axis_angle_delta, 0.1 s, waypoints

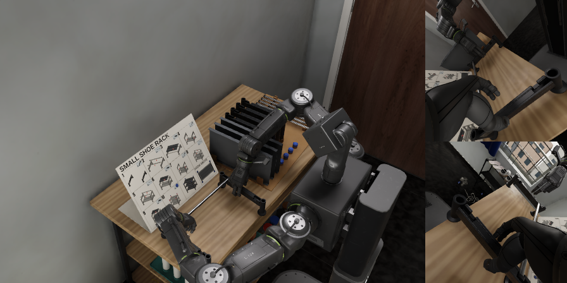R 401 -24 60, 3 -20 -98, -5 98 -20, 44, tips 11 11 104, 18 67 106, 3 68 105, -8 34 55, -18 33 50. L 427 309 96, 9 8 -99, 1 100 8, 42, tips 13 -12 104, 20 -66 105, 6 -67 105, -8 -34 56, -18 -33 51. Base. Camera -214 1020 1407, 44 -60 -67, -81 -59 0

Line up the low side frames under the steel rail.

right position: 0.1 0.0 0.0; rotation: -0.76 0.09 -0.64 0.9; gripper: 4.3; thumb: 0.0 0.0 0.0; index: 0.0 0.0 0.0; middle: 0.0 0.0 0.0; ring: 0.0 0.0 0.0; little: 0.0 0.0 0.0
left position: -0.4 0.8 -0.3; rotation: 0.11 -0.05 -0.99 3.7; gripper: 4.2; thumb: 0.0 0.0 0.0; ring: 0.0 0.0 0.0; little: 0.0 0.0 0.0
base: 0.0 0.0 0.0
